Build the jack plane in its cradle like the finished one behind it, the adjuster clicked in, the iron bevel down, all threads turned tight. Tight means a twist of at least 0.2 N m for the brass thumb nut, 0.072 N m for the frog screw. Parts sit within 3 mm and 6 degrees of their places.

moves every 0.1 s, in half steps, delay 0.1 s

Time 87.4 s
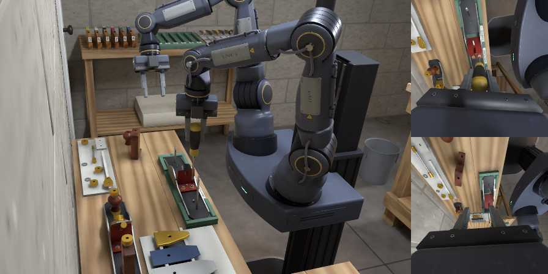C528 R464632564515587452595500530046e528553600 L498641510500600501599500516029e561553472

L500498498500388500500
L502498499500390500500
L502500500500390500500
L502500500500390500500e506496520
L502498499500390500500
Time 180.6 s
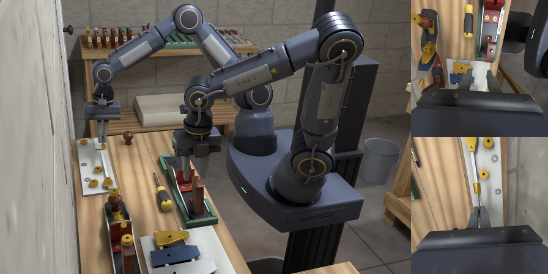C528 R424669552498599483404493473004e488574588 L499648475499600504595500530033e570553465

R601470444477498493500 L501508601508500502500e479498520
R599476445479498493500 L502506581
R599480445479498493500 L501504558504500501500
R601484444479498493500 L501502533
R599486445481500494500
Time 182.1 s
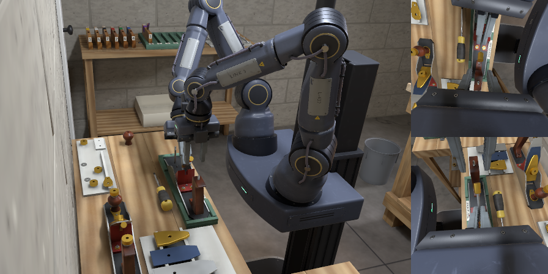C528 R494664513514573433404495474004e503564603 L499650497498600508595500531033e565552470

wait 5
L502500499
hold
hold
hold
R502500499
R505502497500498498500
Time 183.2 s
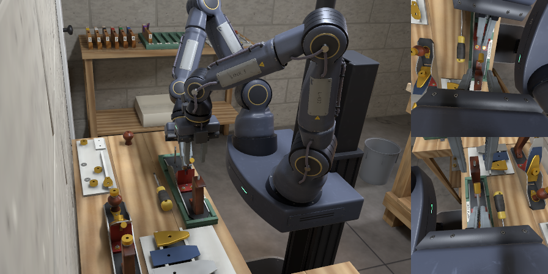C528 R494665512515573433404495474004e501565603 L499650496498600508595500531033e565552470

R505502497
hold
hold
R500500500
hold
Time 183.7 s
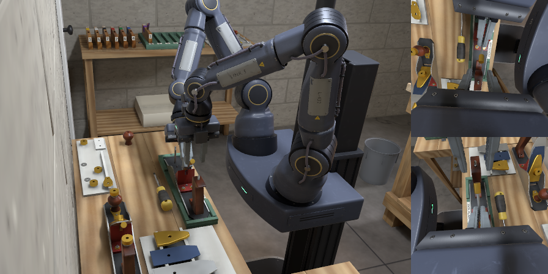C528 R494665512516573434404496473004e500565603 L499650496498600508595500531033e565552470

R500500498
R503502497
R503502497
R503502497
hold
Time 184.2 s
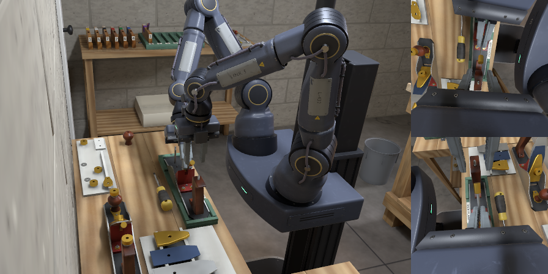C528 R494666511516573434404496473004e499566602 L499650496498600508595500531033e565552470

R502500499
hold
hold
R503502497
R503506495
R503508495
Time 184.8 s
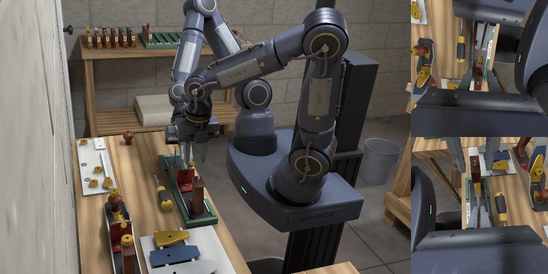C528 R495667510516573434404496473004e499566602 L499650496498600508595500531033e565552470

R503506497
hold
R502500500
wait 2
L498518518
L495538532
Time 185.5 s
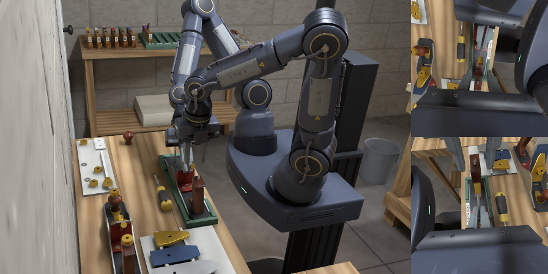C528 R495668510516573434404496473004e497568601 L499650496498600508595500531033e565552470

L495548532
L497544520
L500526508
hold
L502500499
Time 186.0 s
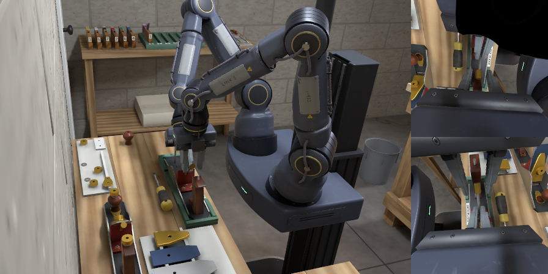C528 R495668510516573434404496473004e497568601 L498660502498600508595499531033e556553474

L502500499501500502466
hold
L502498500500500500500
hold
hold
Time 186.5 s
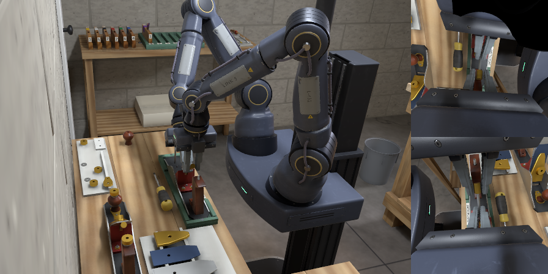C528 R495668510516573434404496473004e497568601 L498660502497600509595500531013e556553474

hold
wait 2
R502500500502500500510
R502500500502500500509
hold
hold
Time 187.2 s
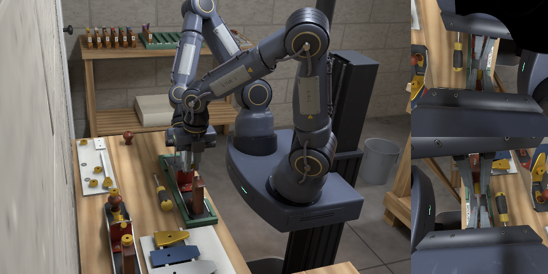C528 R495668510516573434404496473005e497567601 L498660502497600509595500531012e556553474

hold
hold
R501496506499498498500e501498502
R498488518496494493500e503502515
R495488519494492490487e502504519
